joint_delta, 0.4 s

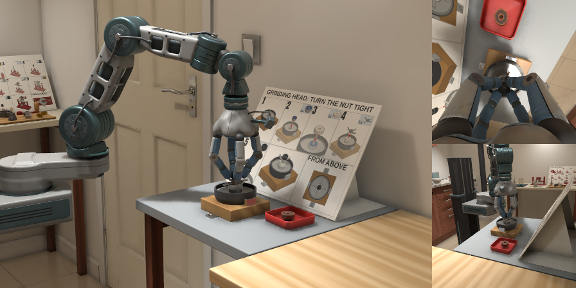R joints 22 31 21 89 0 70 152, 465 -387 100, 0 0 -100, -91 41 0, 20, tips 0 -18 157, 19 0 157, 0 20 157, -19 0 157. Torso joints 513. Base. Camera -410 -1645 523, 53 82 -22, 84 -54 0

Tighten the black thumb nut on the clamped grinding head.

R498502498502500499509501t500498500i502500500m500503500r498500500 B500500500
